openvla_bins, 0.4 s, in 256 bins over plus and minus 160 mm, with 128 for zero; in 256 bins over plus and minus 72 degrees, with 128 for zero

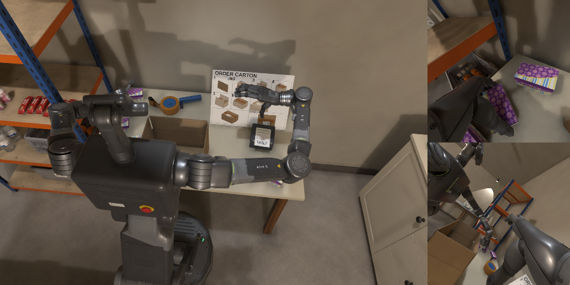R 140 -146 1170, -70 34 63, -70 -47 -53, 96, tips 15 -36 106, 21 130 107, 4 131 108, -12 131 105, -30 124 85. L -500 -200 1610, 21 39 90, 88 34 -34, 93, tips 15 8 124, 21 -100 125, 4 -100 125, -13 -99 122, -28 -97 106. Base. Camera 2047, 0 -57 -82

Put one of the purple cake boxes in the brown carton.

128 128 128 128 128 128 255 128 128 128 128 128 128 128 128 128 128 128 128 128 128 128 130 98 76 128 129 128 212 128 124 128 127 131 128 128 129 128 129 128 127 128 128 128 128 128 128
